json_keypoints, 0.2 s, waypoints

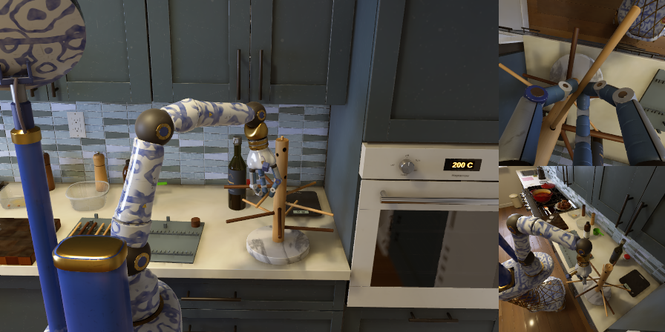R 354 -348 267, -5 -18 -98, 30 93 -19, 6, tips 0 -14 147, 7 6 145, -7 6 145. Base. Camera -969 -372 906, 92 5 -38, 6 -100 1
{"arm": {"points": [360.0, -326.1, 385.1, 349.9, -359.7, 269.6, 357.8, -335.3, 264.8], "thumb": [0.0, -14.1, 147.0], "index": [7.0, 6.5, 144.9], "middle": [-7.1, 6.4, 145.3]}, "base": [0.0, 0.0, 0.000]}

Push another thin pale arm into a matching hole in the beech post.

{"arm": {"points": [366.1, -327.0, 382.3, 356.6, -357.4, 266.1, 362.7, -338.5, 262.5], "thumb": [0.0, -6.6, 144.0], "index": [4.3, 1.6, 142.8], "middle": [-4.0, 2.4, 143.3]}, "base": [0.0, -0.1, 0.000]}
